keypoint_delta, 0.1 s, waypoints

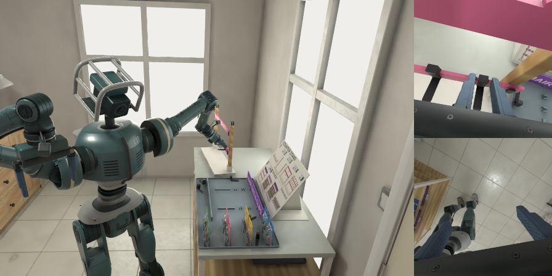R -402 424 672, 0 100 -1, -70 0 -71, 110. L 135 751 1698, 72 67 17, 22 1 -97, 26. Base. Camera 933, 1 38 92, 100 -3 0

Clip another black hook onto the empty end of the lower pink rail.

R501500499499500502499501502 L481490495502499501502498501 B500500500
